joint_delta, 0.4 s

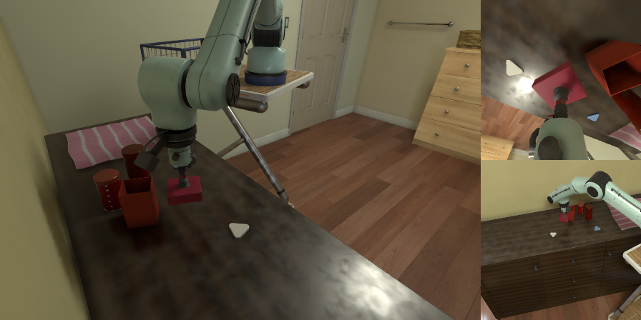R joints 63 62 -10 70 11 50 -16, 445 -715 89, 0 0 -100, -86 -50 0, 0. Camera 764 -991 385, -48 72 -50, 83 56 0

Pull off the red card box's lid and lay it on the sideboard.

R504553508484503462500500
